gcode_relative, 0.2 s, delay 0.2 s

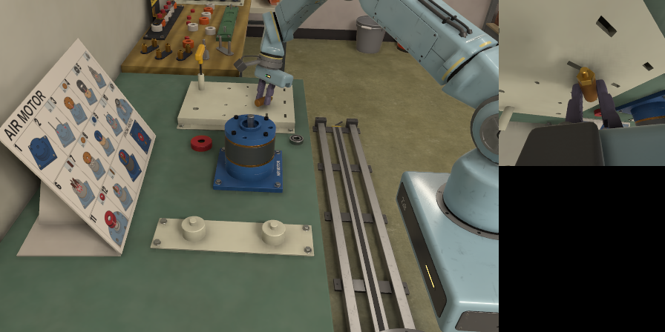R 477 -480 23, 19 19 -96, -74 67 -1, 19. Base. Camera 463 624 574, 3 -81 -58, -100 -5 2

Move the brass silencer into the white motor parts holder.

G91 G1 X0.0 Y0.0 Z0.0 A0.0 B0.0 C0.0 S0.4
